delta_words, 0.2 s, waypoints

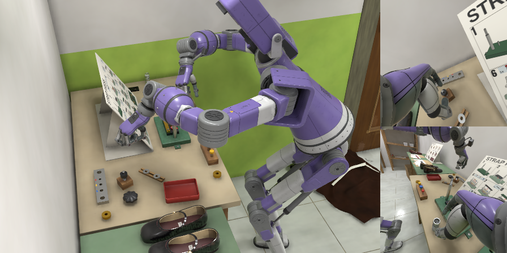R -23 1041 1622, 32 93 -20, -52 -1 -86, 24, tips 15 20 125, 16 74 125, 6 44 75, -10 40 66. L -242 1013 1277, 0 100 0, 88 0 48, 20, tips 17 -22 106, 17 -71 107, 6 -43 74, -10 -40 66. Base. Camera 1155, -2 59 80, 100 3 0

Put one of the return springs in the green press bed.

R right 3 down 24 near 20 tipaway 1 ccw 1 open 1t500500500i500500500m500500500r500499500 L right 0i500500500m500500500r500500500 B500500500
